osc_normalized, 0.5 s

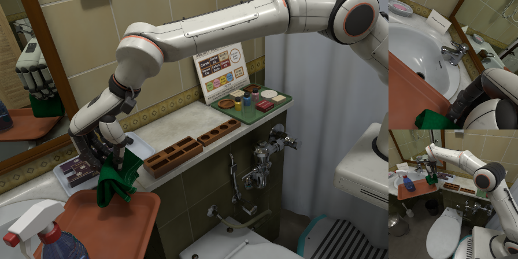R 532 663 139, 1 0 -100, 75 66 1, 11, tips 20 46 177, 30 80 179, 5 78 180, -18 71 173, -40 73 155. Base. Camera -35 878 577, 63 -55 -55, -71 -69 -12

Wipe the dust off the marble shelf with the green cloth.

[0.300, -0.688, -0.001, -0.013, 0.008, 0.359, 1.00, 0.006, 0.009, -0.003, 0.000, 0.000, 0.000, 0.000, 0.000, 0.000, 0.000, 0.000, 0.000, 0.000, 0.000, 0.000, 0.000, 0.000, 0.000]
